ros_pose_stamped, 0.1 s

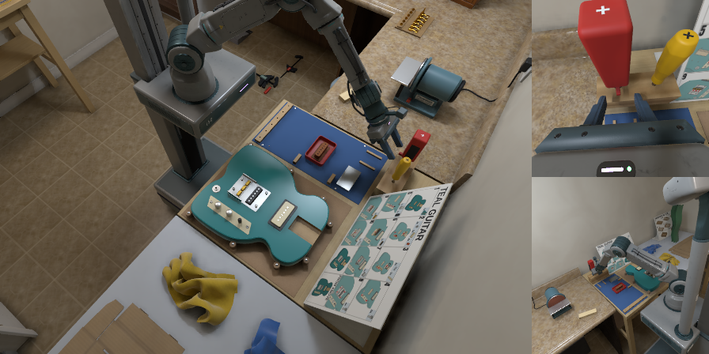R 753 184 112, 69 -1 -72, -2 -100 -1, 50. Base. Camera 748 -555 988, -28 41 -87, 82 58 1
pose: {position: {x: 0.7528, y: 0.1842, z: 0.1124}, orientation: {x: 0.927, y: -0.009, z: 0.374, w: 0.000}}
gripper: {position: 0.0497}
base: {forward: 0.0000, left: 0.0000, turn_left: 0.000}

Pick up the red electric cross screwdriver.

pose: {position: {x: 0.7511, y: 0.1859, z: 0.1253}, orientation: {x: 0.941, y: -0.009, z: 0.340, w: 0.000}}
gripper: {position: 0.0688}
